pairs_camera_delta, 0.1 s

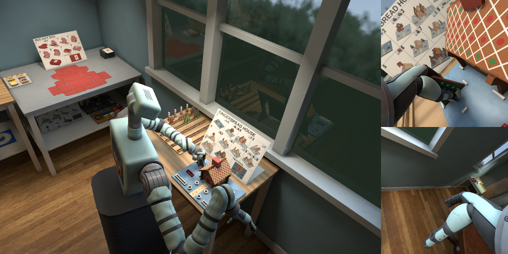R 208 412 1120, -5 77 64, 93 26 -24, 81, tips 13 -10 103, 18 89 104, 3 90 105. L 66 220 1698, 0 82 58, -82 33 -47, 5, tips 12 -29 105, 17 -48 106, 3 -46 105. Base. Camera 1297, 5 -77 -64

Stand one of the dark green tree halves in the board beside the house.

R: position x=+0 y=+0 z=+0 | L: position x=+0 y=-6 z=-4 grip=+3 thumb thumb_x=+0 thumb_y=+1 thumb_z=+0 index index_x=+0 index_y=-3 index_z=+0 middle middle_x=+0 middle_y=-2 middle_z=+0 | base forward=+0 left=+0 turn_left=+0.0
